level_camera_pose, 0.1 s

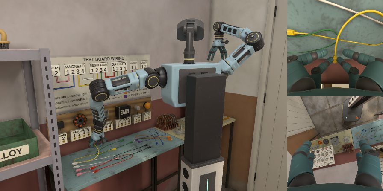R 539 67 1530, 0 100 0, -93 0 -38, 112, tips 19 -66 131, 19 66 131, -19 66 131, -19 -66 131. L -328 638 1291, -23 93 27, -77 0 -64, 29, tips 19 23 109, 19 -23 109, -19 -11 133, -19 11 133. Base. Camera 692, 0 22 98, 100 1 0
R635517633500600500407500462112t500500500i500500500m500500500r500500500 L418660573477593527423500436029t500500500i500500500m500500500r500500500 B500500500

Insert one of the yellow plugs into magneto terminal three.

L418647564476593528424500435030t500501500i500499500m500518492r500482492
